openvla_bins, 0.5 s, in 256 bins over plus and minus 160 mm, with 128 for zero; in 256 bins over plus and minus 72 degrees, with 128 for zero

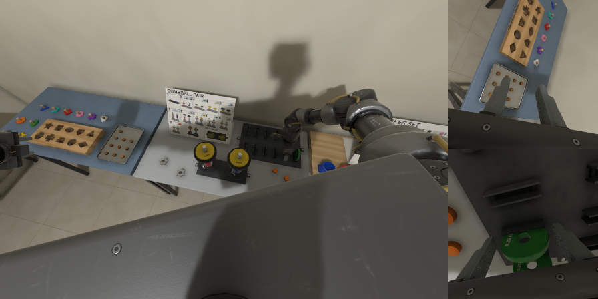R 376 16 917, 20 51 84, 22 -86 47, 86. L -708 -13 537, -43 -16 89, 6 -99 -15, 40. Base. Head -14 62. Camera 861, 0 -47 -88

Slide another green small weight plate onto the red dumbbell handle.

129 130 131 129 128 128 107 128 128 128 128 128 128 93 128 128 128 128 128
